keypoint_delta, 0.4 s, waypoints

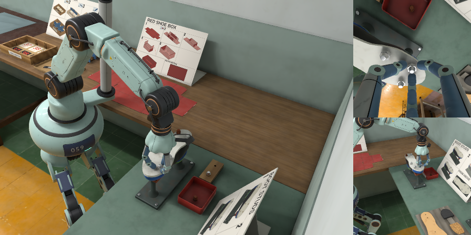R -18 740 721, 0 100 0, -52 -1 -85, 24, tips 0 -20 147, 17 10 146, -17 10 147. Camera 915, 3 60 80, 100 -5 0

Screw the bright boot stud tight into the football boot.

R500500500464501509536501491t500501500i500500500m500500500
